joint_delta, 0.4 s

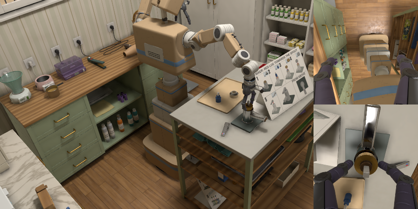R joints 19 126 -125 66 22 56 -96, -114 -760 974, 0 0 -100, -100 -7 0, 53, tips 0 -35 146, 0 34 147. L joints 145 12 -103 98 -83 51 -97, 322 128 1147, 0 0 -100, 0 -100 0, 126, tips 0 75 146, 0 -74 147. Torso joints 477. Base. Camera -1322 -1505 2035, 49 65 -58, 72 -68 -14

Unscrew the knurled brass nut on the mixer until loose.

R549525580509282512887501t500501500i500501500 B500500500
